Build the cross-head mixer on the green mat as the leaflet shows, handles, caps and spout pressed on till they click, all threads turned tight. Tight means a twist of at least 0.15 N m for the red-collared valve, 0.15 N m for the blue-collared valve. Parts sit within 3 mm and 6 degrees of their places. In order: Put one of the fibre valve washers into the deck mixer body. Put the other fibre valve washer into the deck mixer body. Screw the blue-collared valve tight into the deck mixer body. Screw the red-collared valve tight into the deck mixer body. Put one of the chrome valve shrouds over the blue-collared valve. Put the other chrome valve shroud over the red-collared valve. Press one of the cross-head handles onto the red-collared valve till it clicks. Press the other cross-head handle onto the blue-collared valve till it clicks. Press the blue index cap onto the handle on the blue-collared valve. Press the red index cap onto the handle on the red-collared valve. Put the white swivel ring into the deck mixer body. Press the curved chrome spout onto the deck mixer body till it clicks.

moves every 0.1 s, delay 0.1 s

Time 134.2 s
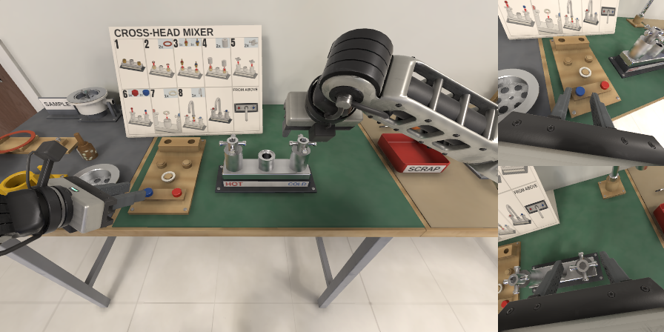C544 R529567344500580560600500499069e594550295 L441589323538559571588500453036e370535237 E499544

R500517498
R500516499
R500511500
hold
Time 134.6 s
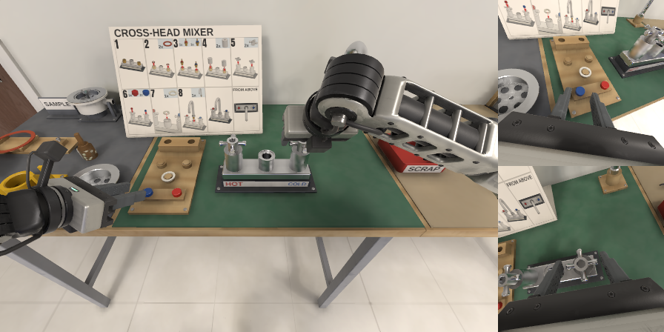C544 R529573344500580560600500499069e595553294 L441589323538559571588500453036e370535237 E499544

hold
R500500500
R500500500500500500482
hold
hold
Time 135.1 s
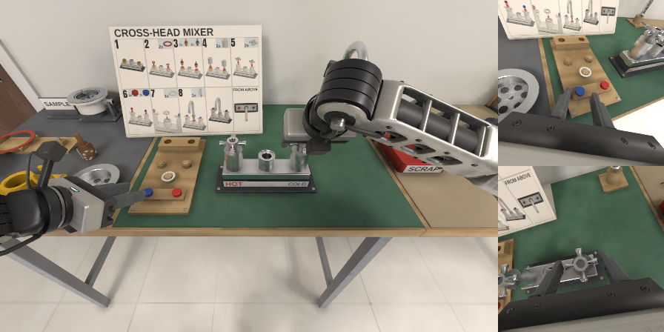C544 R529574344500580560600500499058e595553294 L441589323538559571588500453036e370535237 E499544

hold
hold
R500498500500501500490
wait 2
L504505507
L507510513
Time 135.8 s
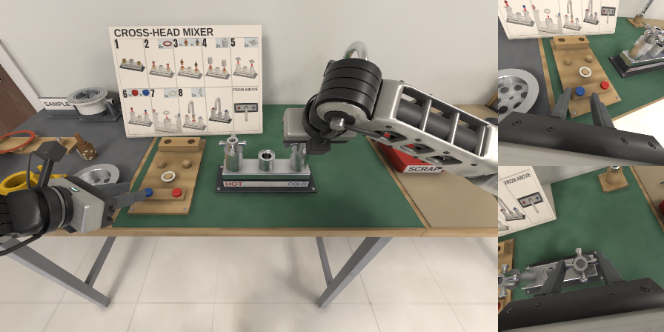C544 R529574344501580560600500499057e595553294 L442589324538559571588500453036e370535237 E499544

L507512513
L505510509
L502507505
L501504502
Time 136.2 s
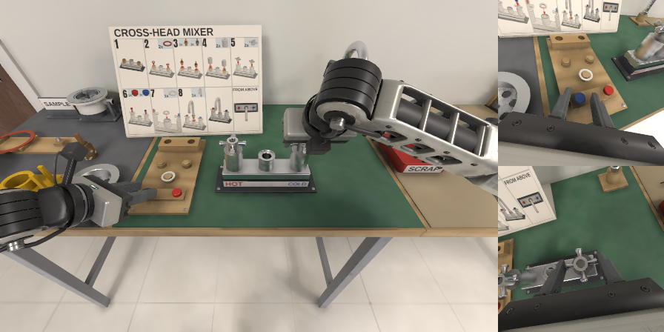C544 R529574344500580560600500499057e595553294 L444594329538559571588500453036e371540244 E499544

hold
hold
R500497500500501500515 L500500500500500499478
hold
